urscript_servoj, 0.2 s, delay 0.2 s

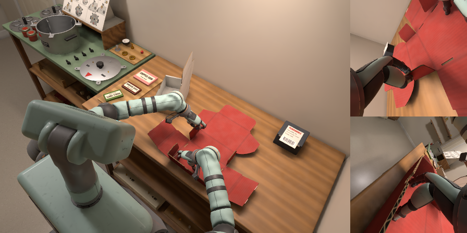R joints 41 17 -42 84 79 -77 -23, 451 26 12, 14 2 -99, 1 100 2, 81, tips 11 -9 104, 17 86 105, 3 85 105. L joints 55 31 -44 67 85 -62 -29, 607 111 65, 27 9 -96, -33 95 0, 7, tips 13 -43 99, 17 -52 103, 3 -73 105. Torso joints 324. Base. Camera -64 -301 1005, 52 42 -75, 65 -76 4
servoj([0.7105, 0.2923, -0.7376, 1.4666, 1.3736, -1.3378, -0.3985]) # right
rq_move(0) # right
set_thumb([0.011, -0.009, 0.104]) # right
set_index([0.017, 0.086, 0.105]) # right
set_middle([0.003, 0.085, 0.105]) # right
servoj([0.9524, 0.5450, -0.7615, 1.1746, 1.4842, -1.0828, -0.5056]) # left
rq_move(233) # left
set_thumb([0.013, -0.043, 0.099]) # left
set_index([0.017, -0.052, 0.103]) # left
set_middle([0.003, -0.073, 0.105]) # left
set_torso([0.324])
set_base([0.000, 0.000, 0.0000])

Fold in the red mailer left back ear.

servoj([0.7096, 0.2846, -0.7473, 1.4382, 1.3620, -1.3353, -0.4102]) # right
rq_move(3) # right
set_thumb([0.013, -0.006, 0.105]) # right
set_index([0.017, 0.086, 0.106]) # right
set_middle([0.004, 0.086, 0.106]) # right
servoj([0.9040, 0.6283, -0.7703, 1.3687, 1.5025, -1.1511, -0.3492]) # left
rq_move(255) # left
set_thumb([0.020, -0.064, 0.083]) # left
set_index([0.017, -0.031, 0.093]) # left
